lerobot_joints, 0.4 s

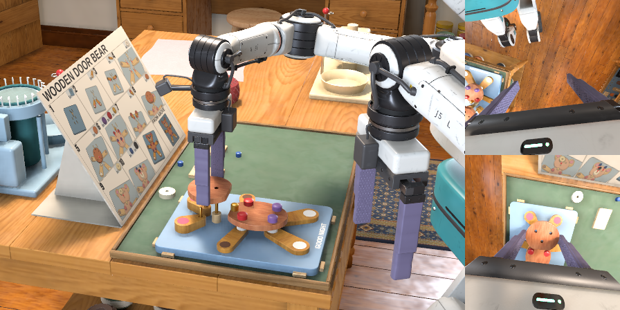R joints 94 41 -84 87 -88 98 73, 516 -233 899, 0 -1 -100, -45 -89 0, 86. L joints 115 46 -83 115 117 -105 74, 357 179 1020, 0 0 -100, 0 100 0, 128. Torso joints 272. Camera 750 1000 1601, -19 -87 -45, -98 21 1
{"right_j1.pos": 93.5, "right_j2.pos": 41.5, "right_j3.pos": -84.3, "right_j4.pos": 87.3, "right_j5.pos": -88.1, "right_j6.pos": 98.3, "right_j7.pos": 72.6, "right_grip.pos": 68, "left_j1.pos": 114.5, "left_j2.pos": 45.8, "left_j3.pos": -82.7, "left_j4.pos": 114.7, "left_j5.pos": 116.7, "left_j6.pos": -104.7, "left_j7.pos": 73.6, "left_grip.pos": 100, "t1.pos": 272.4}

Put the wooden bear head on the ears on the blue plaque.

{"right_j1.pos": 92.8, "right_j2.pos": 41.5, "right_j3.pos": -84.4, "right_j4.pos": 87.5, "right_j5.pos": -88.5, "right_j6.pos": 97.5, "right_j7.pos": 72.7, "right_grip.pos": 57, "left_j1.pos": 114.5, "left_j2.pos": 45.8, "left_j3.pos": -82.7, "left_j4.pos": 114.8, "left_j5.pos": 116.8, "left_j6.pos": -104.6, "left_j7.pos": 73.6, "left_grip.pos": 100, "t1.pos": 272.4}
